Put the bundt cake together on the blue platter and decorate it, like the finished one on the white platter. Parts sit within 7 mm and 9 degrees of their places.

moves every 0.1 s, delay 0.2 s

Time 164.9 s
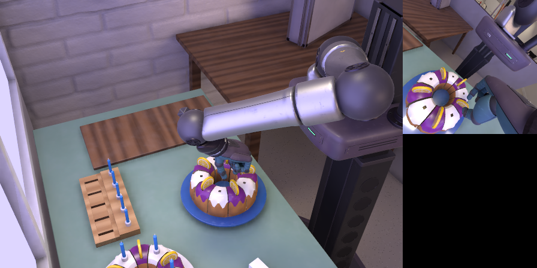C541 R515696441499600499585502553009t515529625i515564626m506543574r490541565l478539559e568605402

R436509523500478500500e458521508
R436510523500477501500
R436511523500476501500
R436511523500476501500
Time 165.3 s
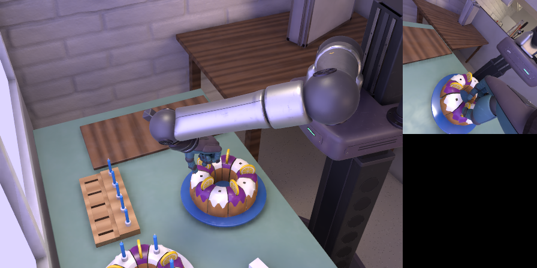C541 R494697448500600499569500573009t515529625i515564626m506543574r490541565l478539559e554610404

R436511523500476501500
R436511523500476501500
R436511523500476501500e463521520
R436511523500476501500e464522522
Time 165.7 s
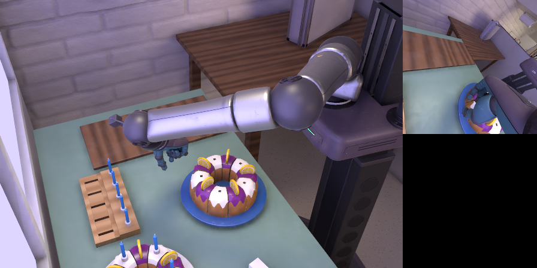C541 R472701455500600499546500589009t515529625i515564626m506543574r490541565l478539559e541616409

R436511523500476501500
R437511522500476501500
R440510521500478501500
R452509517500482501500
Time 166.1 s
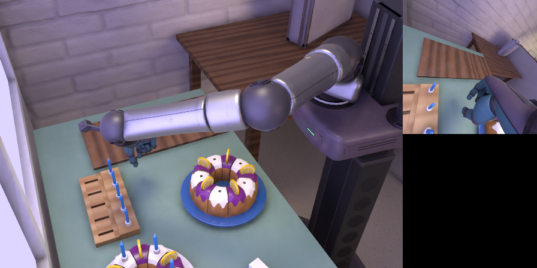C541 R450705463501600500520500598009t515529625i515564626m506543574r490541565l478539559e528623416

R465506513500487501500
R481503507500492501500
hold
hold
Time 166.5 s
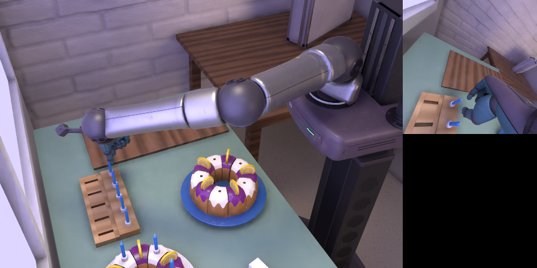C541 R432708469501600500497500600009t515529625i515564626m506543574r490541565l478539559e518628425

hold
hold
hold
hold
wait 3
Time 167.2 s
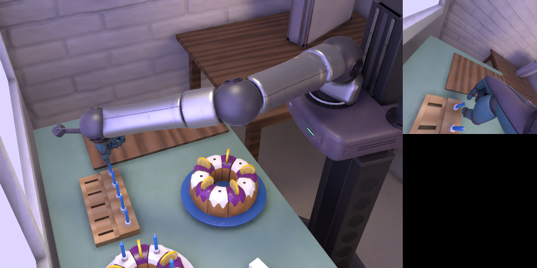C541 R430709469500600500494500600009t515529625i515564626m506543574r490541565l478539559e517629426

R500507501
R500515502
R500522502
R500522502
R500516501
hold
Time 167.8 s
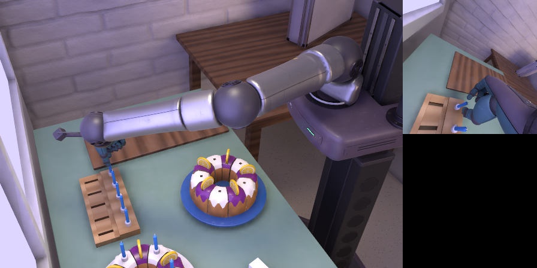C541 R429713469500600500494500600009t515529625i515564626m506543574r490541565l478539559e516631427

hold
Rt500506500i501494500
hold
Rt500506500i500494500
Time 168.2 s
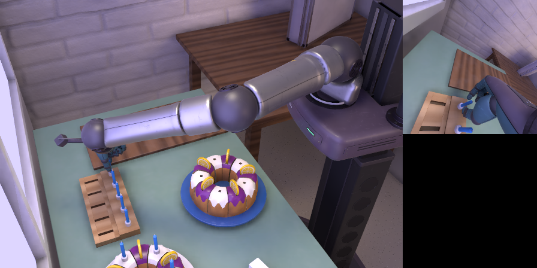C541 R429717469500600500494500600009t515529625i515564626m506543574r490541565l478539559e516634428

R501500501t500506500i500494500
Rt500505500i500494500
Rt500502499
Rt500502498i501496498m500500499
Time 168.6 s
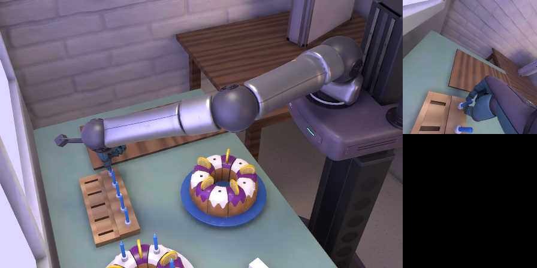C541 R429717469500600500494500600000t515536625i516557626m506543574r490541565l478539559e516634428

Rm500500498r500500499l501500499
Rt501503499r500500498
R501499501i500498499m500500498l501501498
hold
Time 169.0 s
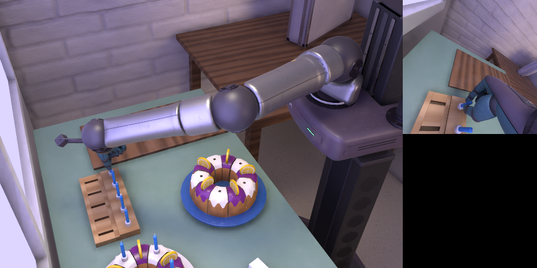C541 R429717469500600500494500600000t515535624i516555626m506543573r490541565l478539559e516634428

hold
R501492501
R502483501
R506468500
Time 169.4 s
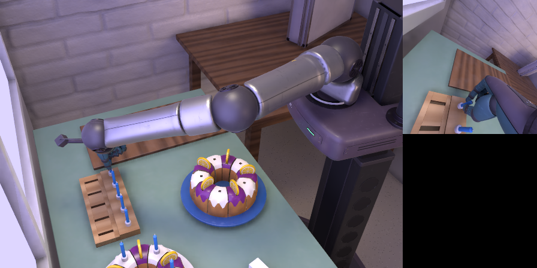C541 R429717469500600500494500600000t515536624i516556626m506544572r490541564l479540557e516634428

R513458498e514473487
R529459494e526470476
R544466490
R556476487
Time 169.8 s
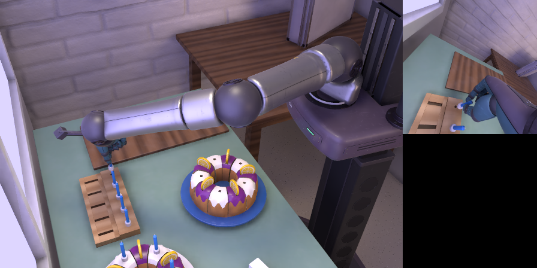C541 R431709469500600500494500600000t515536624i516556626m506544572r490541564l479540557e518628426

R561483486
R562487486
R563489486
R563490486
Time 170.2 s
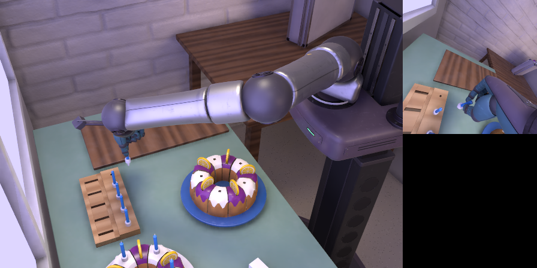C541 R447699465500600500494500600000t515536624i516556626m506544572r490541564l479540557e532617415

R563491485
R563491485e556482483
R562491486e557484486
R561492486
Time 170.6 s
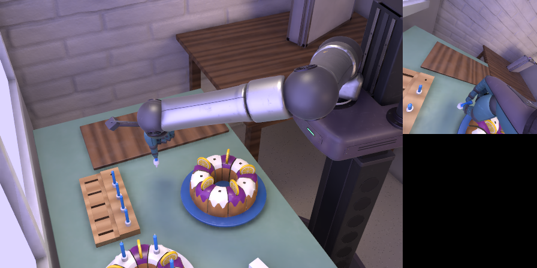C541 R469695460499600500494500600000t515536624i516556626m506544572r490541564l479540557e550608407

R557494487
R546498490
R532501494
R517501497
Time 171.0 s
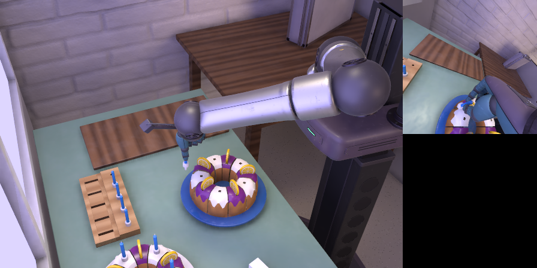C541 R489693454499600500494500600000t515536624i516556626m506544572r490541564l479540557e570603403

R508501499
hold
hold
hold
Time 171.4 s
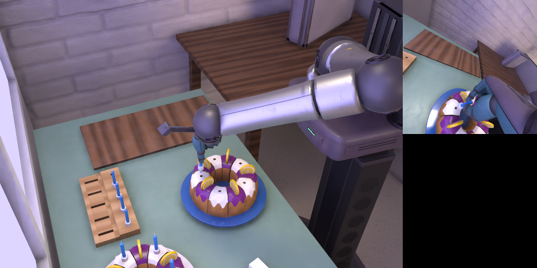C541 R497693453500600500494500600000t515536624i516556626m506544572r490541564l479540557e577601402

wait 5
R499503502499500499500
R498507502498500498500
R498511502
R500513502
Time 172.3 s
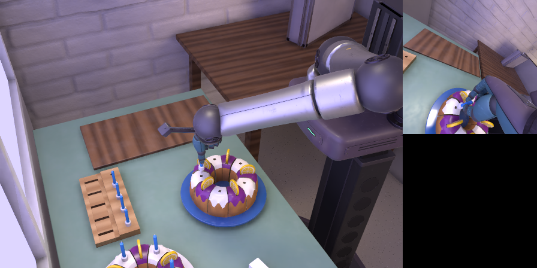C541 R497694453501600500494500600000t515536624i516556626m506544572r490541564l479540557e577601402

R501514502
R501514502
R501511502
hold
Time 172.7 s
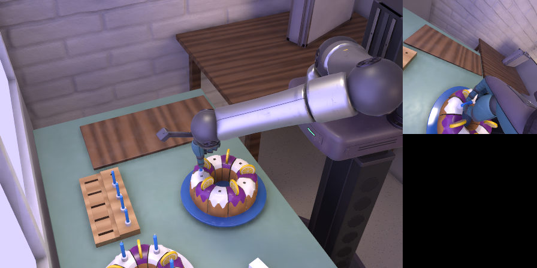C541 R497698453502600499494502600000t515536624i516556626m506544572r490541564l479540557e574602402

hold
hold
hold
Rt500502500i500499500
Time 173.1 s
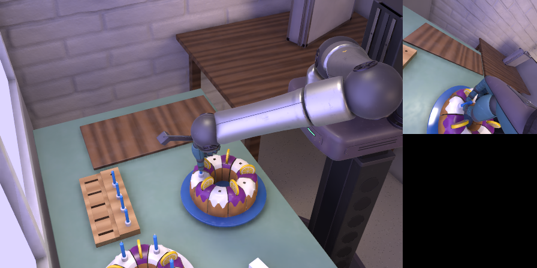C541 R497701453502600499494502600000t515536624i516556626m506544572r490541564l479540557e573604402

R500499501t500501500i500499500
R500498501t500498500i500502500
Rt500495500i499504500
Rt500492499i499509499m500500501r500500501l500500501
Rt500495500m500500502
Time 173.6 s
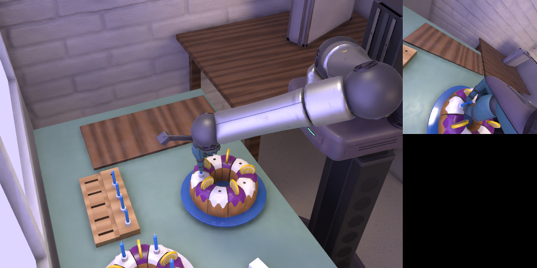C541 R497700453502600499494502600000t515535625i516556626m506544572r490541564l479540557e573604402

Ri499505500r500500502l500500502
hold
R501496501m500500501l500499501
R501489501
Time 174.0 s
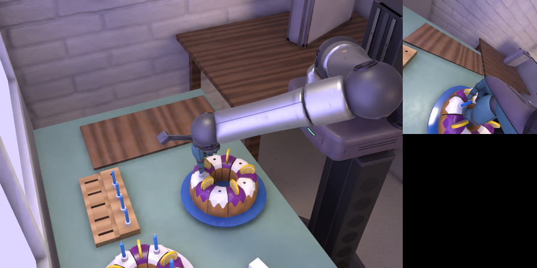C541 R497700453502600499494502600010t515529624i515564625m506544574r490541565l479540559e573604402

R501477501499499500500
R500463502500498500500
R490461503500494500500
R474471504500489500500
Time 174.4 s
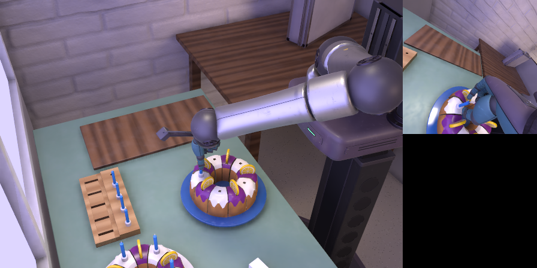C541 R497696453502600498493502600010t515529625i515565626m506544574r490541566l478539559e574602402

R457489505500486501500e475500504
R446505506500486501500
R442516506501487501500
R441522506501488501500
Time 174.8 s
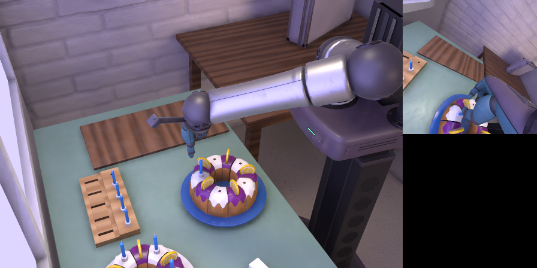C541 R488687454502600499481502598010t515529625i515565626m506544574r490541566l478539559e573596405

R441524507500488501500
R441525507500487501500
R441525507500487501500
R442525506500487502500
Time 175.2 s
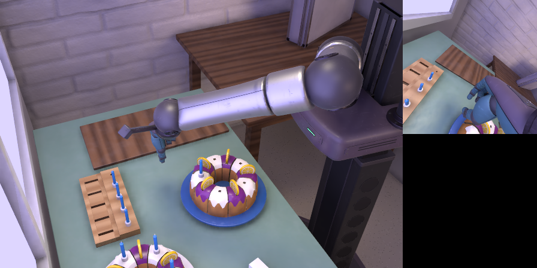C541 R467694455502600500467501595010t515529625i515565626m506544574r490541566l478539559e556602406

R443525506500487502500
R444524506499488502500
R451521506499489501500
R463516504499492501500
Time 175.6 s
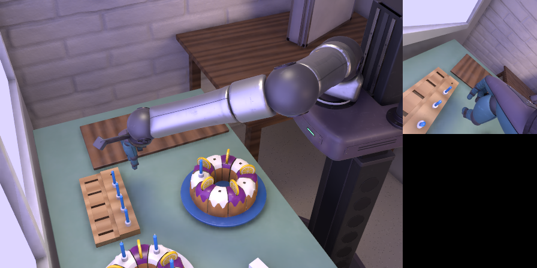C541 R447703457501600500453500588010t515529625i515565626m506544574r490541566l478539559e540610411

R477509503500495501500
R490504501
hold
hold
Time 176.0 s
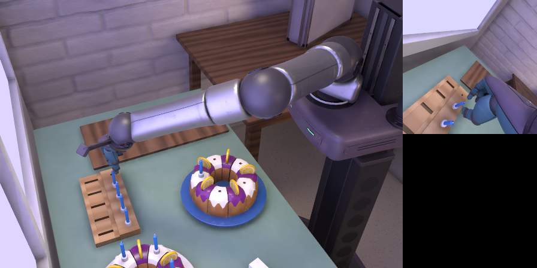C541 R435708458500600500446500584010t515529625i515565626m506544574r490541566l478539559e530616417

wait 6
R500507502
R500515502
R500522502
R501522501
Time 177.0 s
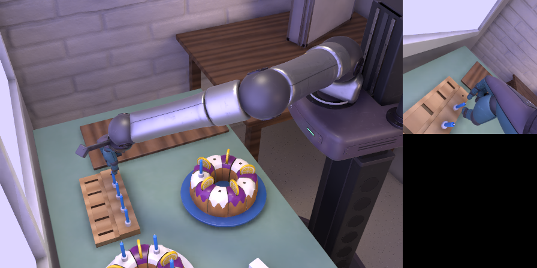C541 R434709458500600500445500584010t515529625i515565626m506544574r490541566l478539559e529617417

R501515501
hold
hold
R501500501t500506500i501494500
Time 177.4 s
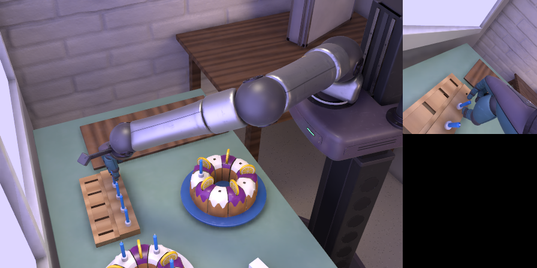C541 R434716458500600500445500584010t515529625i515565626m506544574r490541566l478539559e527622417

hold
Ri501493500
Rt500505500i501494500
Rt500505500i501494500
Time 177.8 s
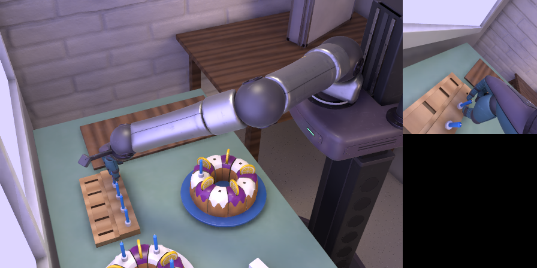C541 R434717458500600500445500584004t515533625i516561626m506544574r490541566l478539559e527622417

Rt500505500i501494500
Rt500503499i500496499
Ri500496498m500500498r500500499l501500499
Rr500500498
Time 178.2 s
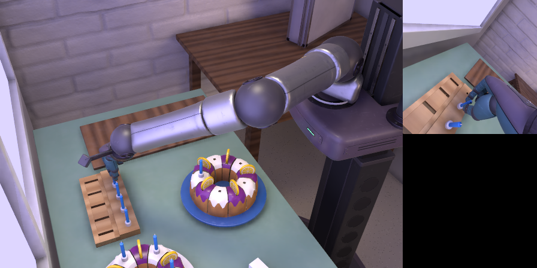C541 R434717458500600500445500584000t515536625i516556627m506544574r490541566l478539559e527622417

Rm500500498l500501498
hold
hold
R500491501
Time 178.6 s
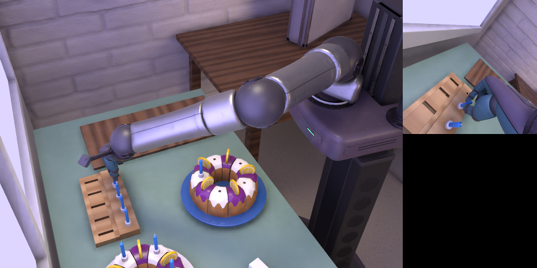C541 R434717458500600500445500584000t515536625i516555626m506544572r490541564l479539558e527622417

R502480502500501500500e505491498
R511465503500505500500e513481494
R524455505500509500500e521473490
R540454506500512500500e530467487
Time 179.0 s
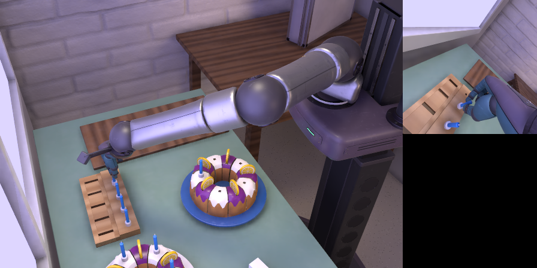C541 R435713458500600500446500584000t515536625i516555626m506544572r490541564l478540557e528621417

R553460509500512500500e538466485
R562468511500512500500e543469484
R566472512500511500500e546469486
R568475512500512500500e546473488
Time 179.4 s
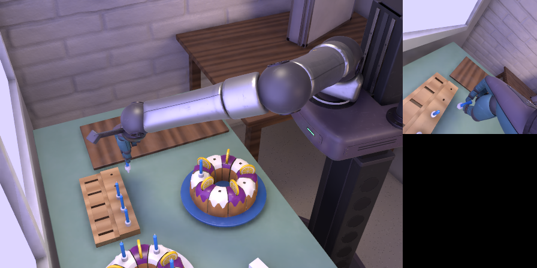C541 R448699460499600500457500590000t515536625i516555626m506544572r490541564l478540557e537610413

R569477512500512499500e548475490
R568477512500512499500e549477492
R569478512500512499500e550479494
R569481512500512499500
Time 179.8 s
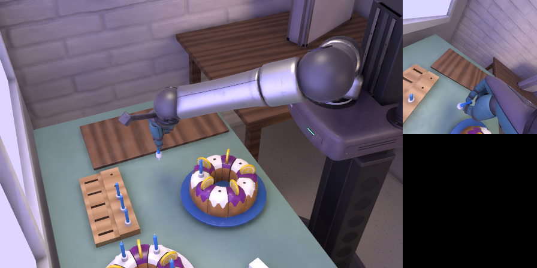C541 R471690464499600500470500595000t515536625i516555626m506544572r490541564l478540557e553600409

R569487512500513499500
R566501512500515499500
R558515511500517500500
R541525508500515500500
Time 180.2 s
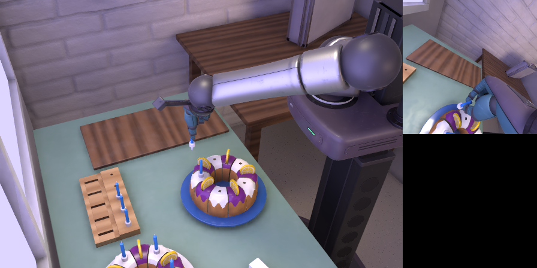C541 R494684467500600500484500599000t515536625i516555626m506544572r490541564l478540557e571593407

R522526505500511499500
R508518502500506499500
hold
R501502501500501500500
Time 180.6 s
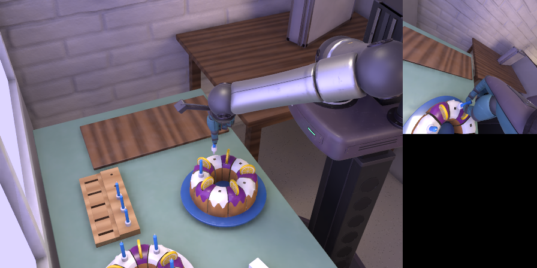C541 R507692470500600500500500600000t515536625i516555626m506544572r490541564l478540557e577595405

hold
hold
hold
hold
hold
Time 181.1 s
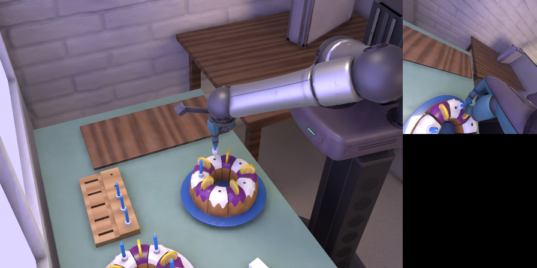C541 R507693470500600500502500600000t515536625i516555626m506544572r490541564l478540557e576597405

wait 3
R501504502499500500500
R501508503
R501512503498500500500
R501513502
R501514501
